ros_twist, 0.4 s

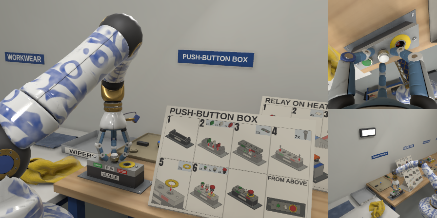R 551 30 87, -11 -6 -99, -89 -43 12, 42, tips 0 -29 147, 25 14 147, -25 15 146. Base. Camera -289 -388 468, 93 28 -23, 29 -96 3

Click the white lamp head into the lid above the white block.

twist: {linear: {x: -0.002, y: -0.001, z: 0.008}, angular: {x: 0.09, y: -0.21, z: 0.05}}
gripper: {position: 0.042}
thumb: {thumb_x: 0.000, thumb_y: 0.000, thumb_z: 0.000}
index: {index_x: 0.000, index_y: 0.000, index_z: 0.000}
middle: {middle_x: 0.000, middle_y: 0.000, middle_z: 0.000}
cmd_vel: {linear: {x: 0.000, y: 0.000}, angular: {z: 0.000}}
